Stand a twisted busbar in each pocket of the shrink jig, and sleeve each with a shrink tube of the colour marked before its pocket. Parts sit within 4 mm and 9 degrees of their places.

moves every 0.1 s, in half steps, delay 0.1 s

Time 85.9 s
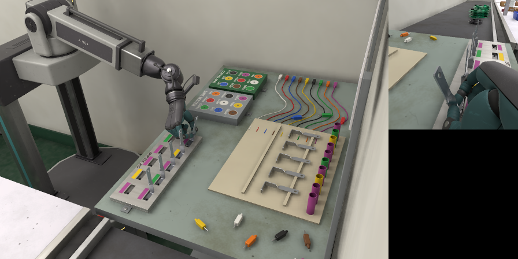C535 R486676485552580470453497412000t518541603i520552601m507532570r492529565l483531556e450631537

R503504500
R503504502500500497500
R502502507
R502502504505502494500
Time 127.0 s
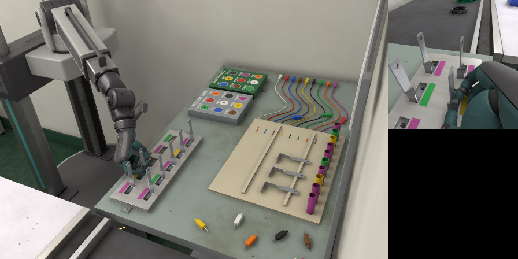C535 R451678451556580479450512414005t517529604i518565605m507533576r492529570l483531561e421629507

Rt500502500m500501504r499502507l500501509
R500498500i500499500m500501503r500500505
R493488502r500500502
R485478506m500501503r500500501l500501502
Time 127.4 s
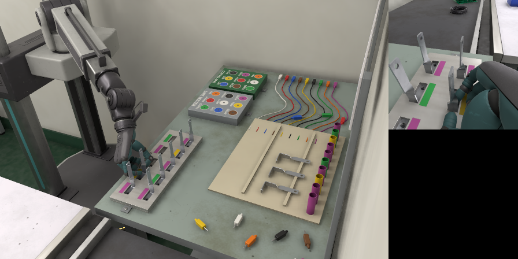C535 R450676451556580479450512414004t518531604i518565605m507535582r492531577l482532569e421628507

R482474507m500501503
R485476506m499501503
R492486504m499501503l500500501
hold
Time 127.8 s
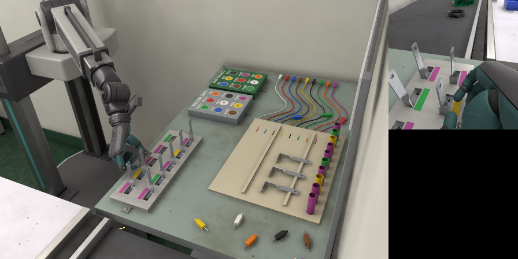C535 R447672452556580479450512414004t517531604i518565605m506536586r491531578l482532570e417624509

hold
R501472498
R500440500
R506422502500500503500
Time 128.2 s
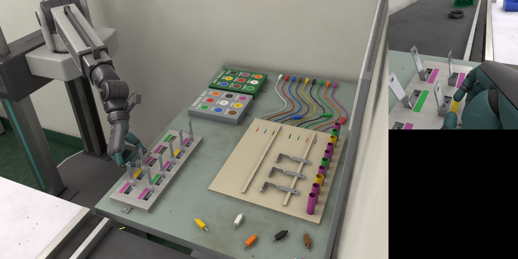C535 R447665452556580479450512414004t517531604i518565605m506536586r491531578l482532570e417619509

R515422504501498506500
R528440509502494514500
R543462516503490522500
R555480520504486528500
